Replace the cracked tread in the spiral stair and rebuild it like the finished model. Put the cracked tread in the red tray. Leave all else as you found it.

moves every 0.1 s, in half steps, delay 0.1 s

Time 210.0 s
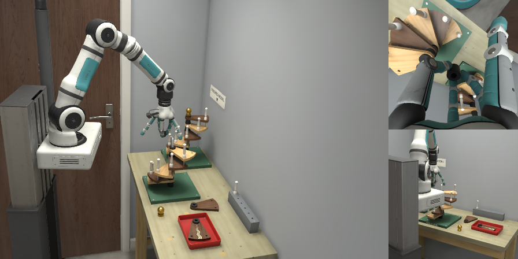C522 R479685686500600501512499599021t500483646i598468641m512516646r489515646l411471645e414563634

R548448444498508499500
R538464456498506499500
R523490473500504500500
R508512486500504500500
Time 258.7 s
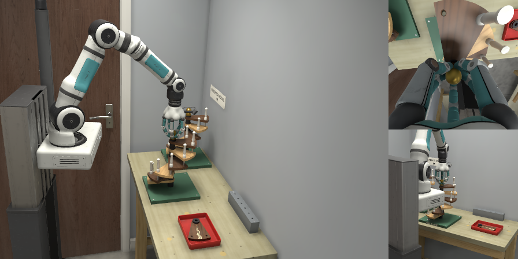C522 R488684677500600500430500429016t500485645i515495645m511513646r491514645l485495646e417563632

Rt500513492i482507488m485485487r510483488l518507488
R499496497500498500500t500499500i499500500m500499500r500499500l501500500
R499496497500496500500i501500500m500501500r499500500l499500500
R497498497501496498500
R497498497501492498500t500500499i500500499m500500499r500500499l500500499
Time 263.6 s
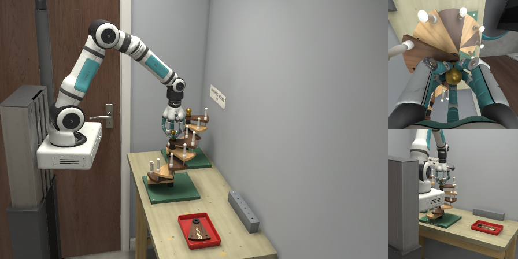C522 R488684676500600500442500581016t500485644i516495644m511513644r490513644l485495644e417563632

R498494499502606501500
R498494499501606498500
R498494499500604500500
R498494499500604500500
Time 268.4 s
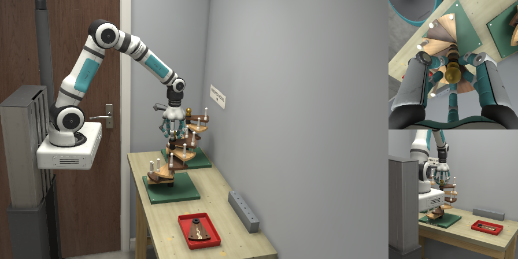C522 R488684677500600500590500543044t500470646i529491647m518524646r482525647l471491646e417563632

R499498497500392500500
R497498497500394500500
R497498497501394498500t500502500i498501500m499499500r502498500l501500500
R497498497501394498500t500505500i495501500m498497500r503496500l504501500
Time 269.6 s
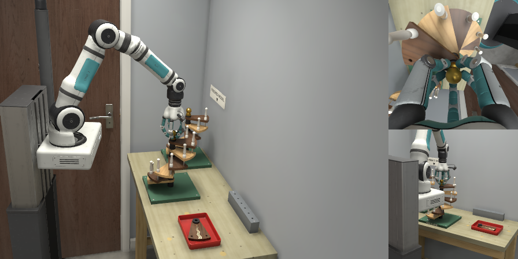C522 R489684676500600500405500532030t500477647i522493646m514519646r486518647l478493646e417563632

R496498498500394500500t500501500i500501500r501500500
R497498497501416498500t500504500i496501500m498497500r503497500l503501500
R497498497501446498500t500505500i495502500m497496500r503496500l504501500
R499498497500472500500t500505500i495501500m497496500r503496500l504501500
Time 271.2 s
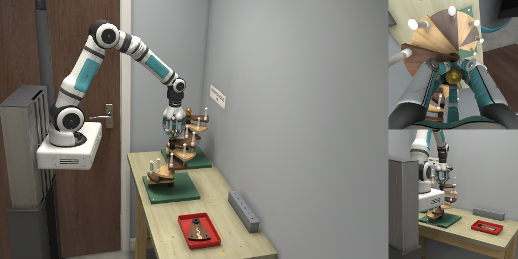C522 R488684676500600500468500595016t500485646i514493646m511513646r490513646l485496645e417563632

R498498499500604500500
R498498499500604500500
R500498500500606500500
R500498500500606500500i462517465r525469467l537507468
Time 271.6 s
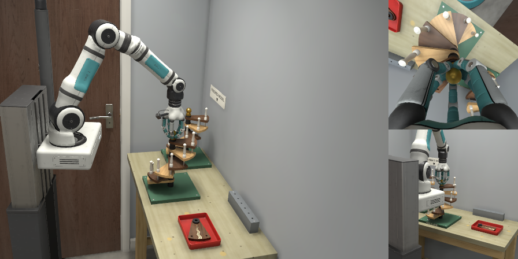C522 R488684676499600500534500594016t500485646i514493646m511512646r490513646l485496645e417563632

R500498500500606500500
R500498500500606500500
R500498500500606500500
R500498500500606500500
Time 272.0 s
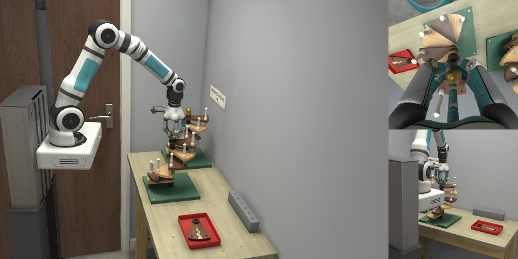C522 R488684676500600500591500542016t500485646i514494646m511512646r490513646l485496645e417563632

R500498500500604500500
R500498500500604500500i463518465m474470466l537506468
R501498498500606500500
R503498499500606500500
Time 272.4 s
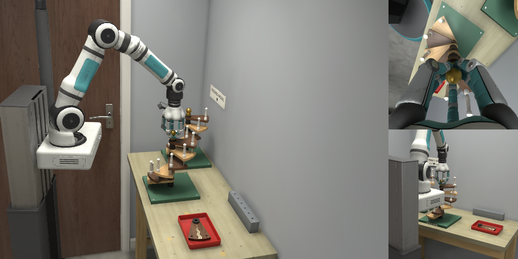C522 R488684676500600500594500467016t500485646i514494646m510513646r490513646l485496645e417563632

R501498498502606501500
R501498498502606501500
R501498498502606501500
R501498498500606500500m474470466r526470467l538505467
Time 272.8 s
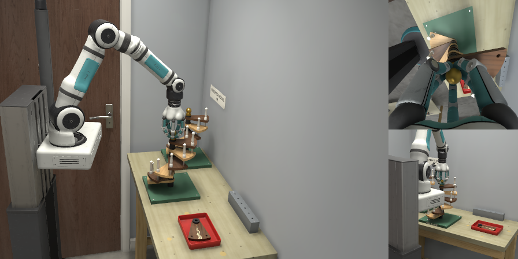C522 R488684677500600500534500406016t500485646i514494646m510513646r490513646l485496645e417563632

R501498498502606501500
R502498496502606501500
R500498496503606499500
R499498497501604498500
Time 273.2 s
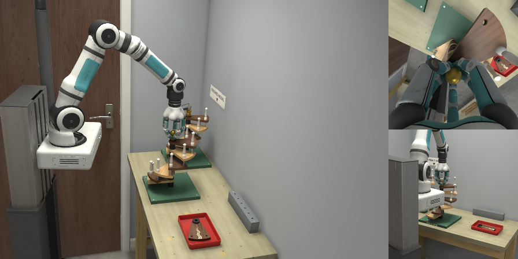C522 R488684677500600500467500405016t500485646i514494646m510513646r490513646l485495645e417563632

R499498497500594500500
R499498497502558501500t500523484i469517473m477475474r523475476l532502476
R499498497503522499500t500521487i472516478m478478479r521478480l529501480
Rt500522485i471517475m477476476r523477477l530502477
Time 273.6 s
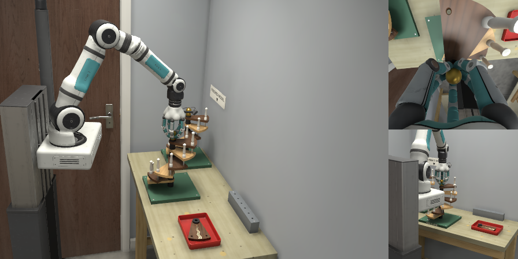C522 R488684677500600500429500429016t500485646i515495646m510513646r489513646l485495646e417563632

Rt500525483i467517471m476473472r525474474l534503474
Rt500519488i473511480m481478481r519479482l526504482
R499498497501498498500t500506497i492504496m494493496r506493496l508501496
Rt500499500i501500500m500501500r500501500l499500500
R499498497500496500500
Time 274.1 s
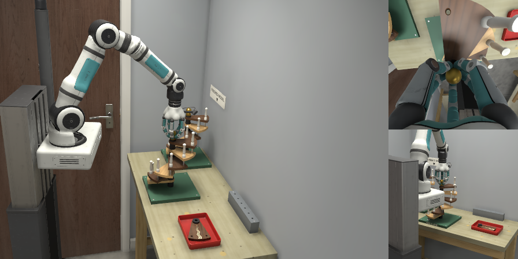C522 R488684676500600500430500429019t500483647i516494647m511514647r488514647l484495646e417563632

R499498497500496500500t500500499m500500499r500500499l500500499
R497498497500492500500t500500499i500500499m500500499r500500499l500499499
R497498497503482499500t500497499i503499499m502502499r499502499l498499499
R497498497503462499500t500492500i508498500m504505500r497506500l494497500
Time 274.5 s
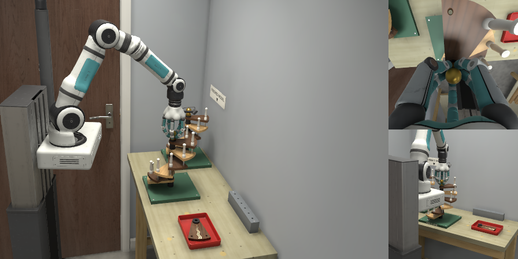C522 R488684676500600500436500424022t500482646i517494646m511516646r487515646l482494646e417563632

R499498497500440500500t500489500i512497500m507509500r495510500l489496500
R498498499498418499500t500490500r495509500
R498498499500402500500t500494500r497506500l494498501
R497498497500396500500r499502500
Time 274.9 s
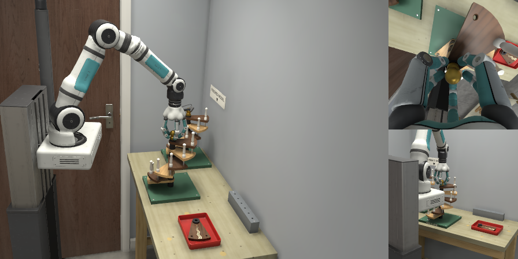C522 R488684677500600500487500401044t500470646i528491646m518524646r482524646l472491646e417563632

R497498497500394500500
R497498497500394500500
R499498497500394500500
R499498497500394500500
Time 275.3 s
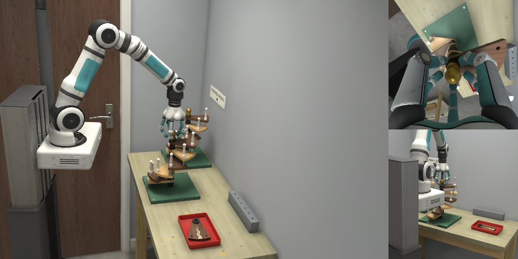C522 R488684676500600500561500421045t500469646i529491646m518525646r482525646l471490647e417563632

R499498497500392500500
R498498499500392500500
R496498498500394500500
R497498497500394500500
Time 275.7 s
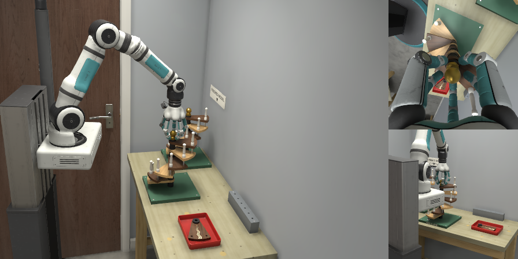C522 R488684677500600500600500497045t500469646i529491646m518525646r482525646l471490647e417563632

R499498497500394500500
R499498497500394500500
R499498497500394500500
R497498497500394500500
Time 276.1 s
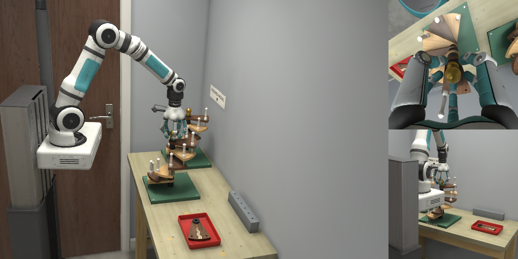C522 R489684676500600500579500562045t500469646i529491646m518525646r482525646l471490647e417563632

R496498498500394500500
R498498499500394500500t500502500i498501500m499498500r501499500l503501500
R499498497500392500500t500504500i496501500m497497500r503497500l505502500
R499498497500392500500t500504500i496501500m497497500l505502500
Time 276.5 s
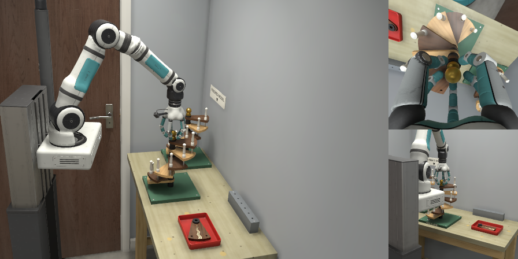C522 R489684677500600500512500599042t500471646i528491646m517524646r483524646l473491647e417563632

R497498497501394498500t500504500i496501500m497497500r503497500l504502500
R497498497501394498500t500504500i496501500m498496500r502496500
R497498497500394500500t500507497i489504495m494491495r506491495l512504494
R498498499500394500500t500500501i499500500m500499500r500499500l501500500
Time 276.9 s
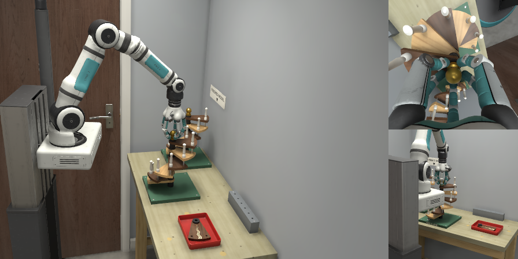C522 R488684676500600500438500578029t500477646i521493645m513518645r487518645l480493646e417563632

R498498499500394500500t500503499i496502498m497496498r503496498l505501498
R499498497500394500500t500510495i486504493m491488493r509489493l514505493
R497498497501394498500t500518490i477507486m486481486r514481486l523507485
R499496497501394498500t500495502i505498502m503504502r497505503l495499502
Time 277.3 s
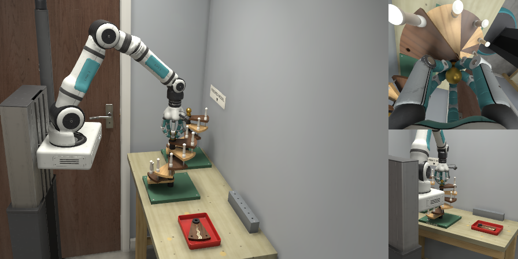C522 R488685677500600500400500502018t500483643i517495643m510515643r490513643l485494644e417563632

R499494497501418498500t500502500i493502497m497493497r504496498l507504497
R499494497500448500500t500514492i478506486m488481486r514483487l522509485
R499496497500474500500t500525483i466510472m480470472r521472472l534512471
R499496497500494500500r520474473
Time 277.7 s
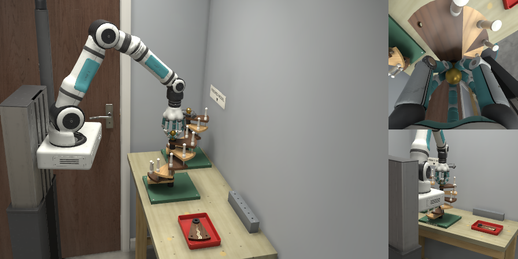C522 R488685677500600500405500468017t500484643i517496643m509515644r489512643l485494644e417563632

R499494497501506498500t500521485r520475474
R499494497500514500500
R499494497500544500500
R499494497500580500500
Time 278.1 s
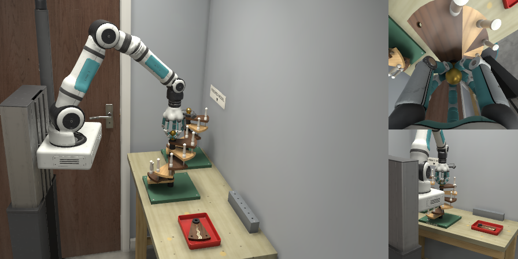C522 R488685677500600500400500491017t500484643i517496643m510514644r490512643l485495644e417563632

R499494497501600498500
R499494497500606500500
R499494497500608500500
R499494497500608500500
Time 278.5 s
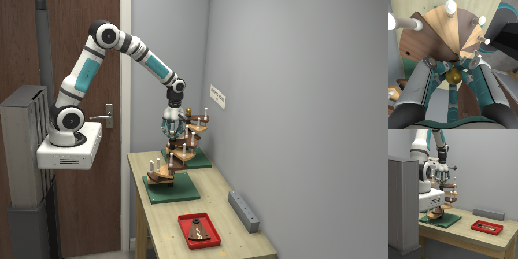C522 R488685676500600500417500556017t500484643i517495643m510514644r490512643l485495644e417564632

R497494497501608498500
R497494497503608499500
R499494497502608501500m479473473
R498494499500608500500
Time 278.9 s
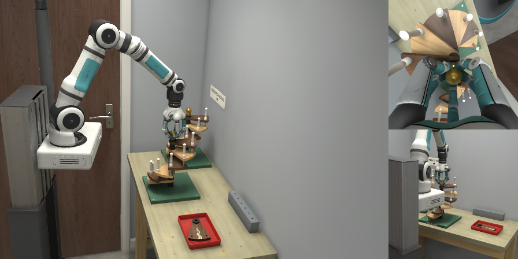C522 R488685676500600500482500598017t500484643i517495643m510514644r490512643l485495644e417563632

R498494499500608500500
R498494499500608500500
R498494499500610500500
R498494499501610498500
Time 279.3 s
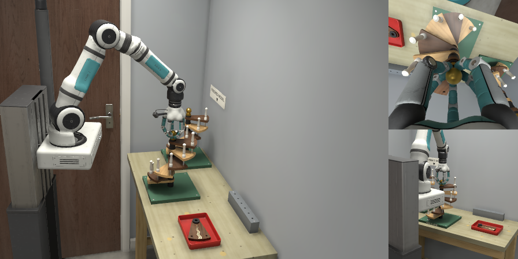C522 R488685676500600500558501582016t500484643i517495644m510514643r490512643l485495644e418564632

R498494499501608498500
R498494499500608500500
R500494500502608501500
R500494500501608498500i468512472m478474473r519475475l532510472
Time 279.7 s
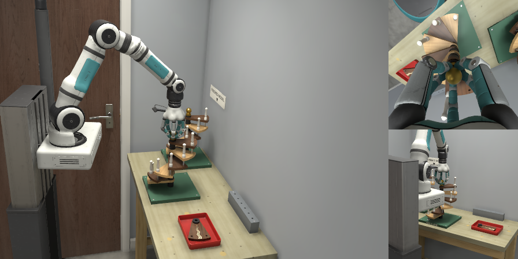C522 R488685676500600500599500516016t500484643i516494644m511514643r491512643l485495644e417563632

R500494500501610498500
R500494500500596500500
R500494500500556500500
hold
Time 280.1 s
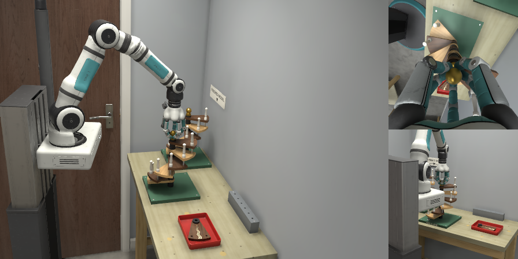C522 R488685676500600500589500454017t500484643i516494643m511514643r491513643l485495643e417563632

hold
R500494500500518500500
R500494500500534500500i468513472m477475473l533509472
R500494500500538500500
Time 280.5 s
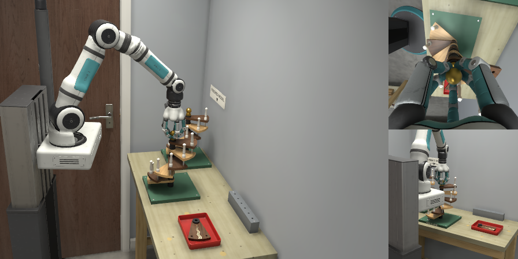C522 R488685676500600500580500440017t500484643i516495643m511514644r491513643l485495644e417563632

R502494501501538498500
R502494501501540498500
R502494501500540500500
R503494499500540500500
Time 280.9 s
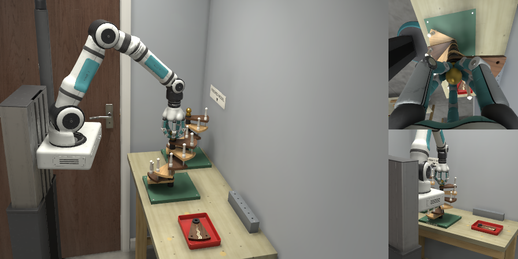C522 R488685676500600500563500422017t500484643i516495643m510514644r490513643l485495644e417563632

R503494499502540501500
R501494498503540499500t500520486i468514472m476475473r518475475l533508472
R501494498501540498500
R503494499500538500500
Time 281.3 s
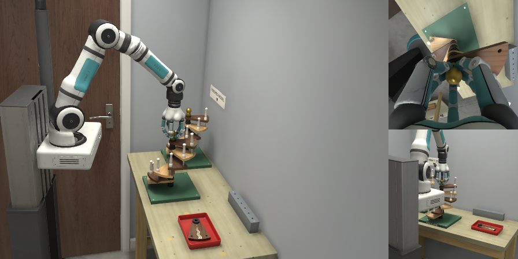C522 R488685676500600500538500408017t500484643i516495643m510514644r491513643l485495643e417563632

R503494499500540500500
R501494498500540500500
R501494498500540500500
R501494498500540500500
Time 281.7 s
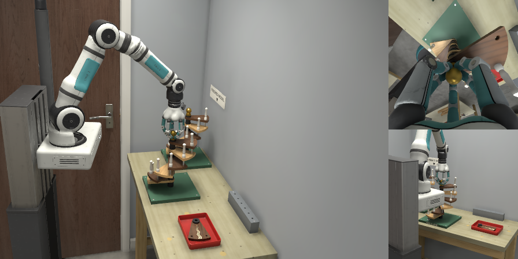C522 R488685676500600500511500401017t500484643i516495643m510514644r490513643l485495644e417563632

R501494498501540498500i469514472m475476472l534507472
R501494498501540498500
R501494498502540501500
R501494498502540501500i469516472r516473475l534504472
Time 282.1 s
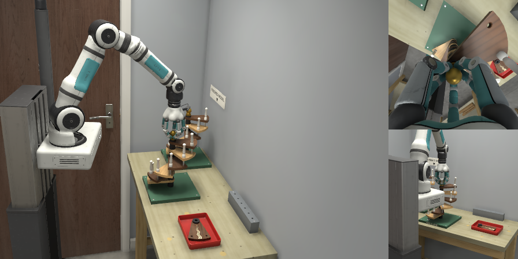C522 R488685676500600500483500401017t500484643i515493643m512513643r492514643l485497643e417563632

R501494498501540498500
R501494498501542498500t501520486i470519472m472478472l534501472
R501494498503540499500t501520486i471520472r513471475l534500473
R503494497502532501500t501520486i471522472m471479472r512469475l534498473
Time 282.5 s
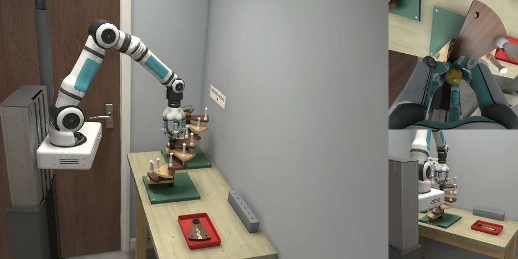C522 R488685676500600500457500410017t500484643i515490643m512512643r495516643l485499643e417563632

R502494496500522500500t501520486i472523471r510468474l535496472
R497498497501490498500t501520486i472525471
Rt501520486i473526471m470481472r509467473l536495471
Rt501520486i473526471r509467473
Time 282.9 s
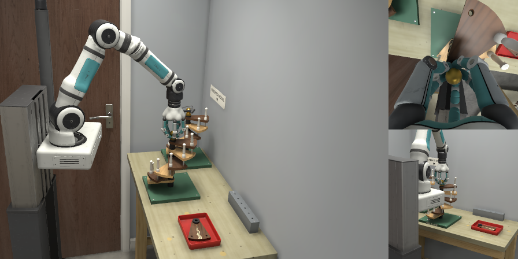C522 R488685676500600500458500409017t500484643i514490643m511512643r494515643l485497643e417563632

hold
Rt501520486i474527471r508466473l536496471
R499496497t501511494i482514486m484487487r506481488l520501487
R498494499t500500501i499500500m500499500r501500500l500501500
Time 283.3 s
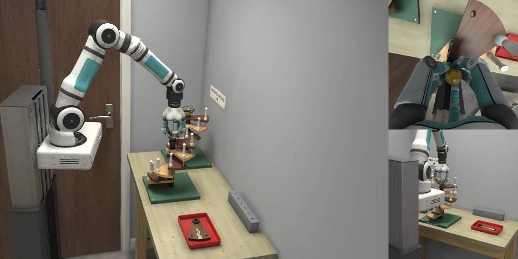C522 R488685676500600500458500409017t500484643i514490643m511512643r494516643l485496644e417563632

R498494499500502500500t500499500i501500500m500501500r500501500l499500500
R497494497500498500500m500501500r499501500
R497494497500494500500t500499499i501500499l500499499
R497496497501492498500m500500499r499500499
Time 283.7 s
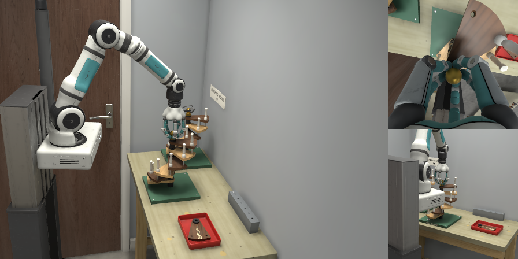C522 R488685676500600499459499409022t500481644i516489644m513514644r493518644l483496644e417563632

R497496497501476498500t500496500i505499500m502504500r497504500l496498500
R499496497500454500500t500490501i510500501m504509500r491507501l490496501
R498496499500430500500t500489502i512501502m504510502r491506502l489495502
R498498499500410500500t500493502i508501502m503507502r493504502
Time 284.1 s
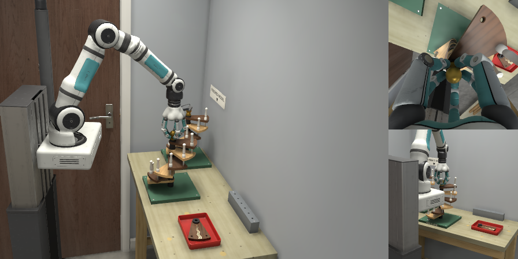C522 R488684677500600500490500400038t500472645i525490645m516521645r486523645l475492645e417563632

R497498497500396500500
R497498497500392500500i501500501r498501501
R499498497500392500500
R499498497500392500500l500500501
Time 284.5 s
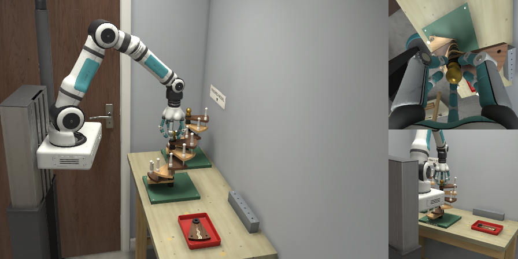C522 R488684676500600500563500423044t500470646i529490646m518524646r483524646l471490646e417563632

R499498497500392500500
R497498497500392500500i500501500
R496498498500392500500
R498498499500392500500
